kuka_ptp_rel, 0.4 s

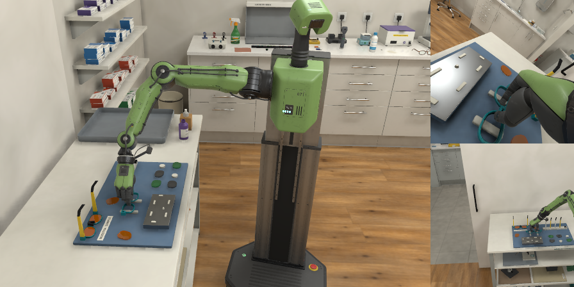R joints -52 104 78 19 94, 435 -551 44, 0 0 -100, 98 20 0, 6, tips 15 32 124, 15 62 125, 6 44 67, -10 41 59. Torso joints 730. Base. Camera 1526 35 915, -86 -21 -46, -24 97 1

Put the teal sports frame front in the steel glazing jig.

PTP_REL {A1 -0.18, A2 -0.12, A3 0.10, A4 -0.15, A5 -0.11}
GRIP(0.0)
SET_middle({middle_x 0.0, middle_y 0.1, middle_z -1.5})
SET_ring({ring_x 0.0, ring_y 1.1, ring_z -1.0})
SET_torso({t1 15.7})
